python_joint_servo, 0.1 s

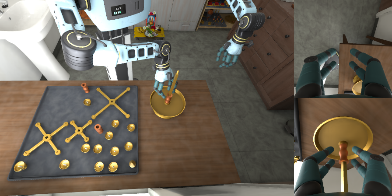R joints 83 14 -104 101 53 -76 6, 473 20 122, 44 1 -90, 0 100 1, 42, tips 19 -29 131, 19 29 131, -19 29 131, -19 -29 131. L joints 98 65 -107 89 -86 80 -5, 502 380 178, 0 0 -100, 88 -47 0, 32, tips 19 24 131, 19 -24 131, -19 -24 131, -19 24 131. Torso joints 733. Base. Camera 730 -297 686, -42 32 -85, 54 84 5
right.servo_j([1.452, 0.243, -1.823, 1.755, 0.933, -1.327, 0.099])
right.gripper.move(0.042)
right.move_thumb(0.019, -0.029, 0.131)
right.move_index(0.019, 0.029, 0.131)
right.move_middle(-0.019, 0.029, 0.131)
right.move_ring(-0.019, -0.029, 0.131)
left.servo_j([1.703, 1.127, -1.869, 1.548, -1.508, 1.388, -0.080])
left.gripper.move(0.032)
left.move_thumb(0.019, 0.024, 0.131)
left.move_index(0.019, -0.024, 0.131)
left.move_middle(-0.019, -0.024, 0.131)
left.move_ring(-0.019, 0.024, 0.131)
torso.move(0.733)
base.move(0.000, 0.000, 0.000)

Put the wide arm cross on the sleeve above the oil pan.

right.servo_j([1.473, 0.270, -1.809, 1.830, 0.944, -1.367, 0.125])
right.move_index(0.019, 0.028, 0.131)
left.move_index(0.019, -0.025, 0.131)
left.move_ring(-0.019, 0.025, 0.131)
